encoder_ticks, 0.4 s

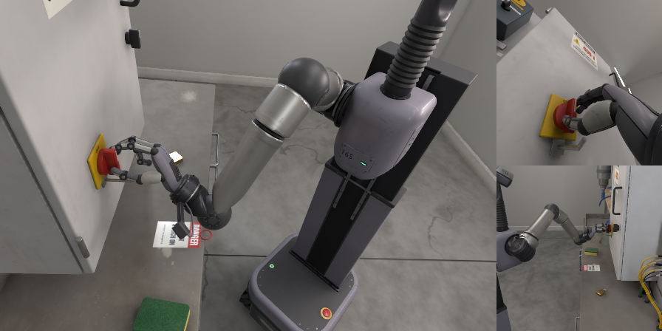R joints 125 -14 -5 93 66 100 5, 593 -264 1135, 70 -71 0, -32 -31 89, 22, tips 19 23 104, 17 61 106, 5 54 104, -9 34 51. Torso joints 765. Camera 765 150 1531, -59 -44 -68, -67 73 11
3468,1888,1989,3102,2800,3186,2104,22,19,23,104,17,61,106,5,54,104,-9,34,51,765

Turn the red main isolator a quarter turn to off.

3467,1953,2100,2992,2913,3206,2290,30,12,18,104,19,61,105,5,61,105,-9,34,56,765
